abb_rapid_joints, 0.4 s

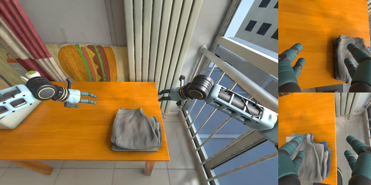R joints 61 55 -59 118 57 -74 152, 542 -167 267, 55 21 -81, 0 -97 -25, 91, tips 18 -54 131, 19 53 131, -19 53 131, -19 -53 131. L joints 104 78 -108 114 82 -53 133, 530 297 256, 50 -21 -84, 0 -97 25, 91, tips 19 54 132, 19 -53 131, -19 -53 132, -19 53 132. Torso joints 719. Base. Head 0 42. Camera 137 1 676, 74 0 -67, 0 -100 0
T_ROB_R: MoveAbsJ [60.8,55.1,-59.1,117.5,57.0,-73.6,151.6], vmax, fine, tool0;
T_ROB_R: g_MoveTo 90.6;
T_ROB_R: Set_thumb [18.3,-53.8,131.0];
T_ROB_R: Set_index [18.6,53.0,131.3];
T_ROB_R: Set_middle [-18.6,53.4,131.3];
T_ROB_R: Set_ring [-18.6,-53.4,131.4];
T_ROB_L: MoveAbsJ [103.8,77.6,-107.9,114.0,81.8,-52.8,133.4], vmax, fine, tool0;
T_ROB_L: g_MoveTo 91.5;
T_ROB_L: Set_thumb [18.6,54.2,131.5];
T_ROB_L: Set_index [18.6,-53.4,131.2];
T_ROB_L: Set_middle [-18.6,-53.4,131.5];
T_ROB_L: Set_ring [-18.6,53.5,131.6];
Set_torso [719.4];
Set_base [0.0,0.0,0.0];
Set_head [0.0,41.9];

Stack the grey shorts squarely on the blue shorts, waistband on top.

T_ROB_R: MoveAbsJ [62.6,58.7,-55.9,124.6,61.3,-78.3,154.1], vmax, fine, tool0;
T_ROB_R: g_MoveTo 111.7;
T_ROB_R: Set_thumb [18.2,-66.4,131.0];
T_ROB_R: Set_index [18.6,65.6,131.3];
T_ROB_R: Set_middle [-18.6,66.0,131.3];
T_ROB_R: Set_ring [-18.6,-66.0,131.4];
T_ROB_L: MoveAbsJ [107.1,83.8,-104.7,120.0,84.4,-59.1,132.2], vmax, fine, tool0;
T_ROB_L: g_MoveTo 111.7;
T_ROB_L: Set_thumb [18.6,66.1,131.5];
T_ROB_L: Set_index [18.6,-66.4,131.2];
T_ROB_L: Set_middle [-18.6,-66.5,131.5];
T_ROB_L: Set_ring [-18.6,66.2,131.6];
Set_base [0.1,0.1,0.0];
